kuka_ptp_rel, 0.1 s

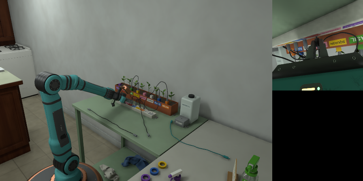R joints -17 -9 129 -86 25 100, 685 93 54, 86 -18 -48, 20 98 0, 12. Base. Camera -296 -1232 816, 57 73 -37, 79 -61 1

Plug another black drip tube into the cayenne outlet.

PTP_REL {A1 0.13, A2 0.28, A3 0.09, A4 -0.34, A5 -0.29, A6 0.54}
GRIP(0.3)
